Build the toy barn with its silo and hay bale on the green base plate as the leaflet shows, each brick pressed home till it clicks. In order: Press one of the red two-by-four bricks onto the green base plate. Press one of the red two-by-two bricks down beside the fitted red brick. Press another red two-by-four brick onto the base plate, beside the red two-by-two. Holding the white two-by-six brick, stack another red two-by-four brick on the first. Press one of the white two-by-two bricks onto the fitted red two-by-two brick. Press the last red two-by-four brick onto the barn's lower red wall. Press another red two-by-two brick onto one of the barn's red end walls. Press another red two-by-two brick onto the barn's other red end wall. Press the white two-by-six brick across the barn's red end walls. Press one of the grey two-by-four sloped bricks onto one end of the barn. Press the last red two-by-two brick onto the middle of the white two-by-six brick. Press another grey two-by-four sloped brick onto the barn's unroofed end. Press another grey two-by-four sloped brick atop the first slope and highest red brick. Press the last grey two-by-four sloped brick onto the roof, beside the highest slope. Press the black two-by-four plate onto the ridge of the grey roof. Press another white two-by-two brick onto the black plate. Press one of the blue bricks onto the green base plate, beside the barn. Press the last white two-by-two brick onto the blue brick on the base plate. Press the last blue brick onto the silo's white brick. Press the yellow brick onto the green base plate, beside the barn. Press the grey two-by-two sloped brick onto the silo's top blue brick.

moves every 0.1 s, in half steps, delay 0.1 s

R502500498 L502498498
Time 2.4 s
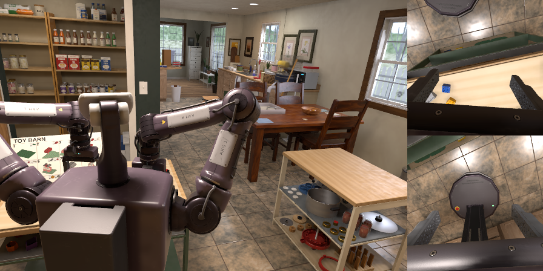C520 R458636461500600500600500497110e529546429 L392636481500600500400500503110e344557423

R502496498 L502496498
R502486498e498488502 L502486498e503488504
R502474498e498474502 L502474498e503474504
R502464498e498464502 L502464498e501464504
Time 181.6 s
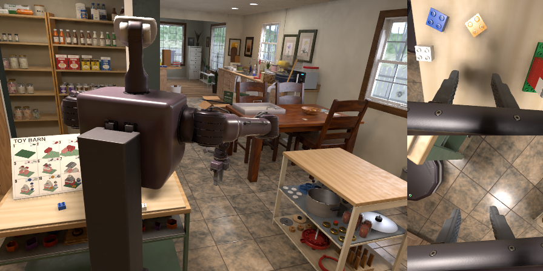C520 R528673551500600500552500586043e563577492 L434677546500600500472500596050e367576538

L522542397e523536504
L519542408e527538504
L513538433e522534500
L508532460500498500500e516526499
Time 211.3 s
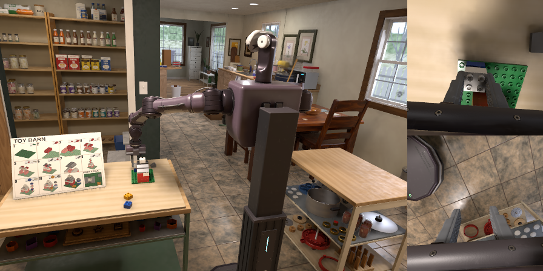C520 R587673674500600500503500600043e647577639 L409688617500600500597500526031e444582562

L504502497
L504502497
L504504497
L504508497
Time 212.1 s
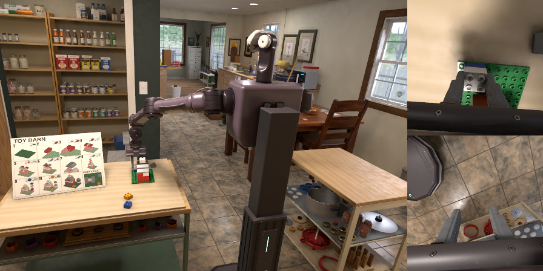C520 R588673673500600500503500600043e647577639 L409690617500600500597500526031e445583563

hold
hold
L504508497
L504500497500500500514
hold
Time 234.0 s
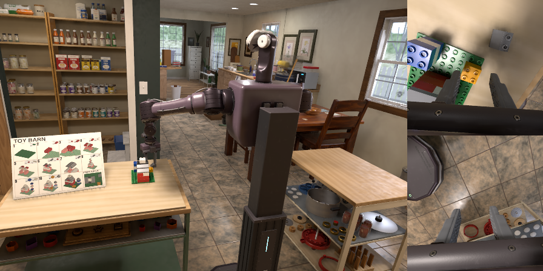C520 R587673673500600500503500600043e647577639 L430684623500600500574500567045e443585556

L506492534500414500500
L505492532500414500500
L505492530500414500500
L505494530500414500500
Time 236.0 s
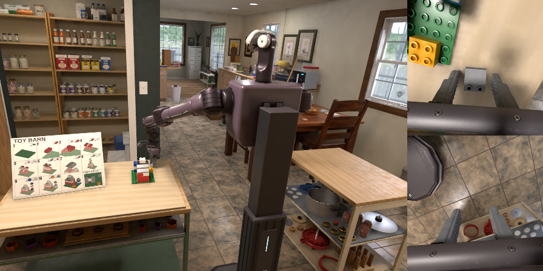C520 R587673673500600500503500600043e647577639 L430696638500600499456500590035e455596575

L504496497502500500465
hold
L504498497
L504492497
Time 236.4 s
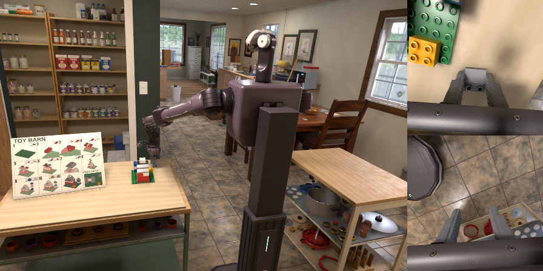C520 R587673674500600500503500600043e647577639 L431696638500600500456500590031e455596574

L504468497
L499442494500508500500
L489428482500536500500
L477430469500564500500
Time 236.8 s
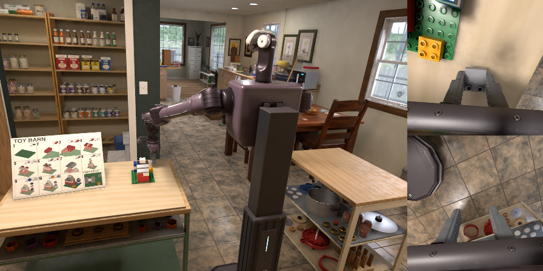C520 R587673674500600500503500600043e647577639 L429685637500600500467500594031e450592569

L468450465500578500500
L465472461498584500500
L468482463500588500500e486474486
L466484463500588500500
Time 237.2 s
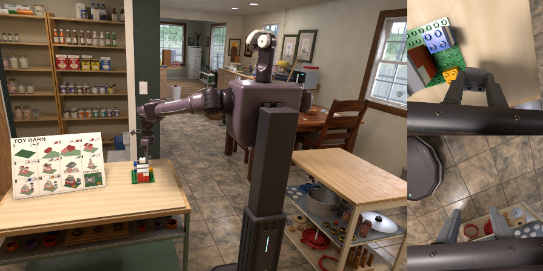C520 R587673673500600500503500600043e647577639 L421678629500600500530500595031e445585563

L466484463500586502500
L467484461500586500500
L467484461500586500500
L470490464500580500500
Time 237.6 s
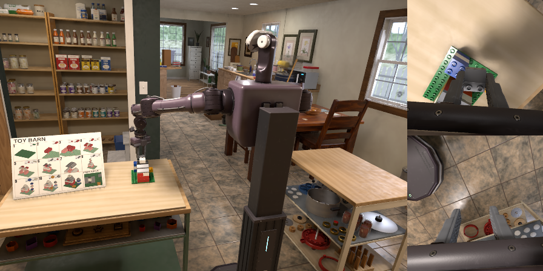C520 R587673673500600500503500600043e647577639 L413675621500600500583500556031e443580557

L478502475500560500500
L485512484500538500500
L496510490500520500500
hold
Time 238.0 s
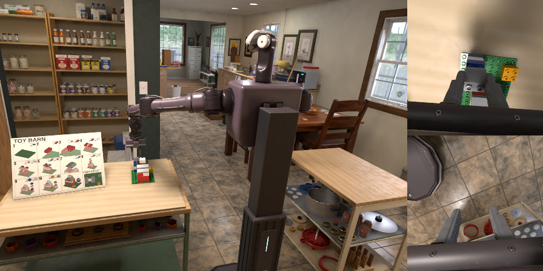C520 R587673674500600500503500600043e647577639 L409676617501600500597500526031e442580556

hold
hold
hold
hold
L504498499
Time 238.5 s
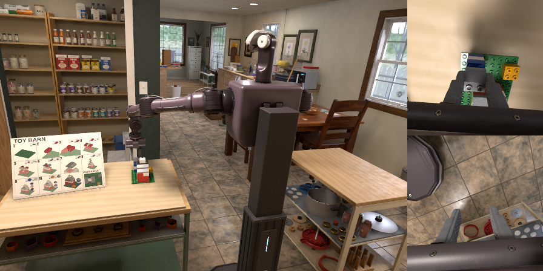C520 R587673673500600500503500600043e647577639 L409676617500600500597500526031e442580556

hold
hold
hold
L504502497
L504508499
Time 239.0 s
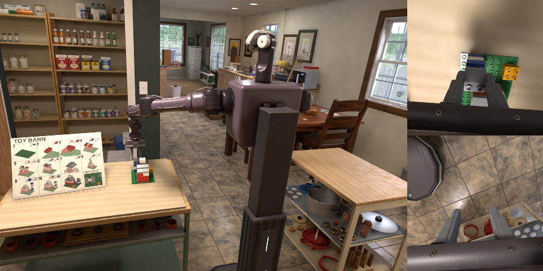C520 R587673673500600500503500600043e647577639 L409677617500600500597500526031e442580556

L504508499
L502504498
L502502498
L504502497
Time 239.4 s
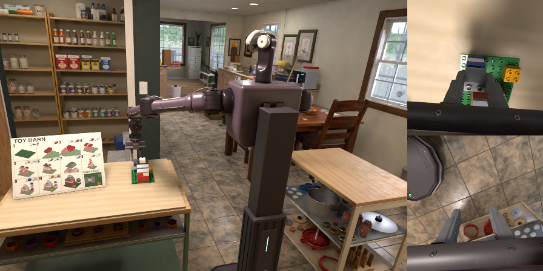C520 R587673674500600500503500600043e647577639 L409679617500600500597500526031e443581557

L504502497
L504506497
L504512497500500500500
L504516497
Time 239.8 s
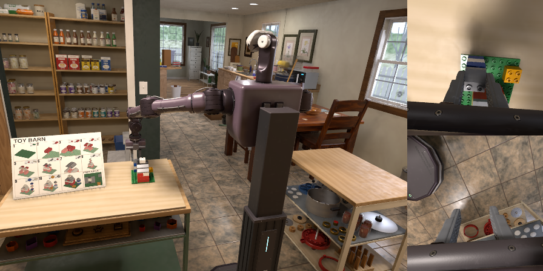C520 R587673673500600500503500600043e647577639 L409679617500600500597500526031e443581557

L504520497
L504524497
hold
hold
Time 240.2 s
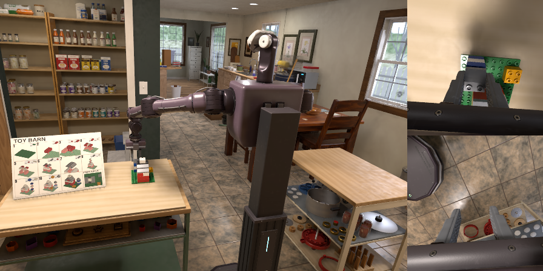C520 R588673673500600500503500600043e647577639 L409679617499600500596501526031e443581558

L504514497
L504504497
L504494497
L504484497500500500500
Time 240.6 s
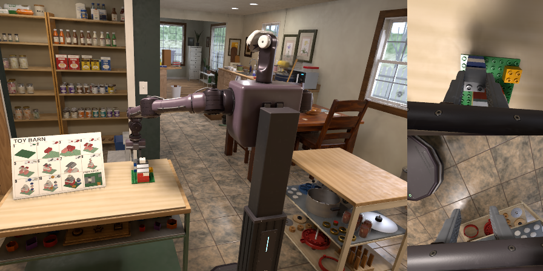C520 R587673674500600500503500600043e647577639 L409679617500600500597500526031e443581557

L506482497
hold
hold
hold
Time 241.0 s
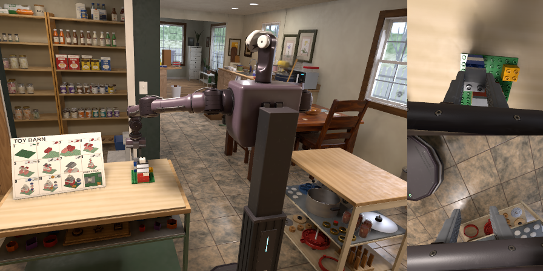C520 R587672673500600500503500600043e648577639 L409677617500600500597500526031e442580556

hold
hold
L502498498
L502498498
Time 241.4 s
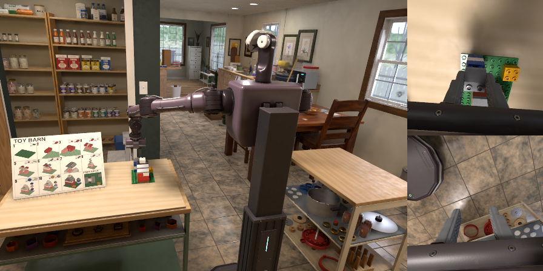C520 R587673674500600500503500600043e647577639 L409677617500600500597500526031e442580556

hold
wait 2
L504502499
L504504499
L504504497
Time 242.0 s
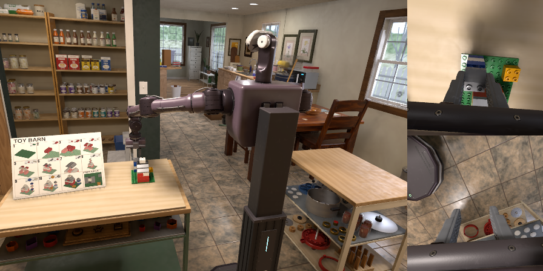C520 R587673674500600500503500600043e647577639 L409678617500600500597500526031e442581557

L504504497
L504502497
L502502498
L502502498
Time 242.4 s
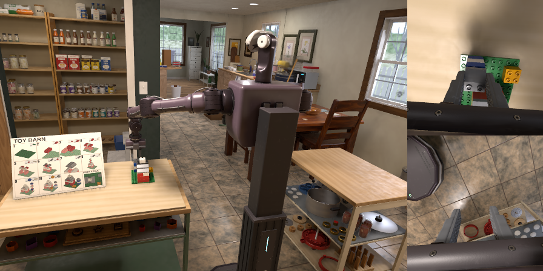C520 R587673673500600500503500600043e647577639 L409679617500600500597500526031e443581557

L504504499
L504510499
L504514497
L504518497
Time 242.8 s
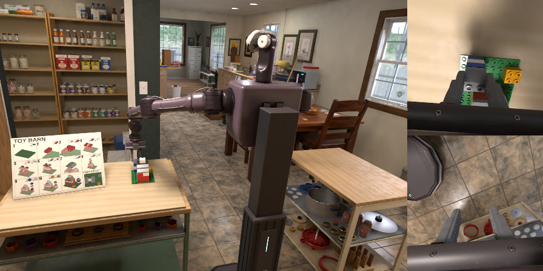C520 R587672673500600500503500600043e647577639 L409679617500600500596500526031e443582558

L504516497
L504516497
hold
hold
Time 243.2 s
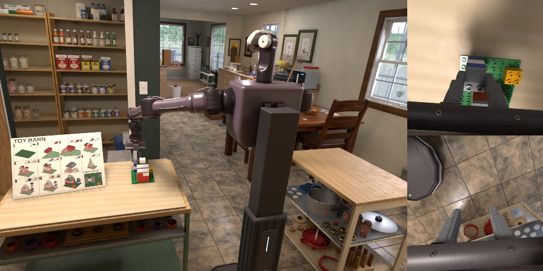C520 R588673673500600500503500600043e647577639 L409680617499600500596500526031e443582558

L504508497
L504502497500500500514
L504500497
hold
hold
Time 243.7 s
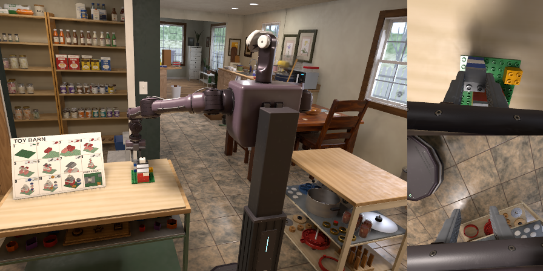C520 R587673674500600500503500600043e647577639 L409680617500600500596500526031e443582557

hold
hold
L504494499
L504470497
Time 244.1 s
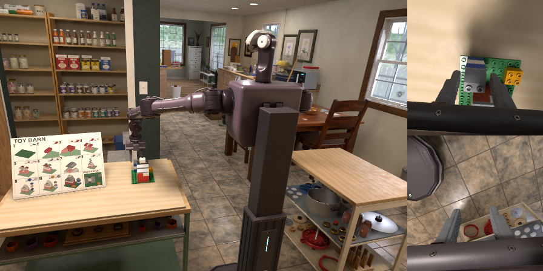C520 R587673674500600500503500600043e647577639 L409680617500600500596500526045e443582557

L510444500500500500540
L538432512500500500540
L571434527500500500540
L595458537500500500537
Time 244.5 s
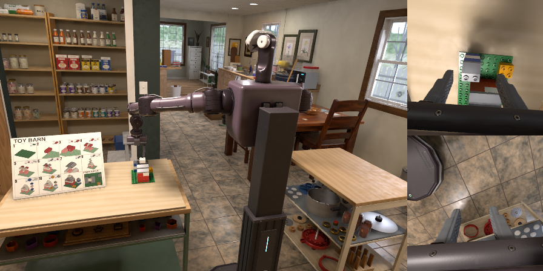C520 R587672673500600500503500600043e647577639 L414669620500600500596500526080e441577553

L611484545
L615502546e511506543
L615506548e514500550
L613506546e518496558
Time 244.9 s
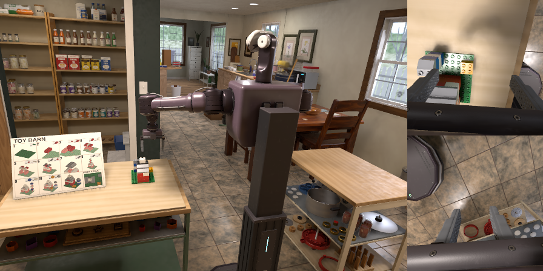C520 R587673674500600500503500600043e647577639 L438666630499600500596500526110e443577560

L606506539e520494562
L584504531
L556502521
L530500509e512500526
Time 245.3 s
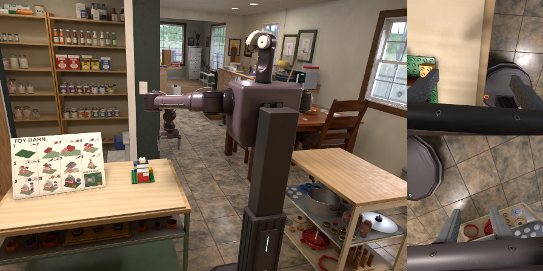C520 R587673674500600500503500600043e647577639 L458667639499600500596501526110e446577569

Le507494515
hold
hold
hold
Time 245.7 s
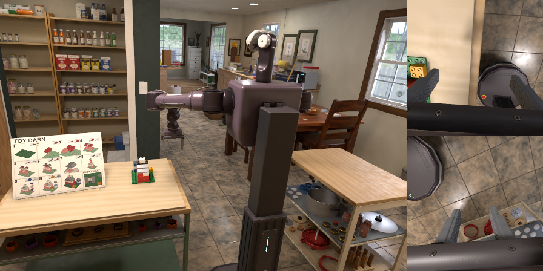C520 R587673673500600500503500600043e647577639 L461667639500600500596500526110e446576570

hold
hold
hold
hold
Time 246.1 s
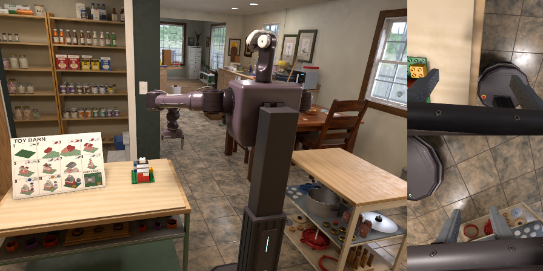C520 R587673674500600500503500600043e647577639 L461667639500600500596500526110e446576570

hold
hold
hold
hold
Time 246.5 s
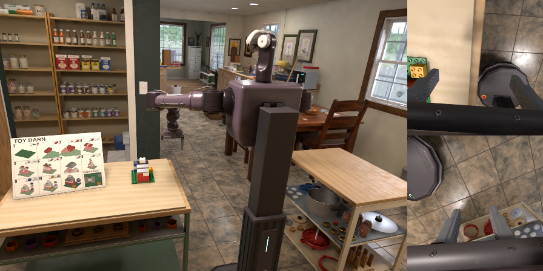C520 R587673674500600500503500600043e647577639 L461667639500600500596500526110e446576570

done
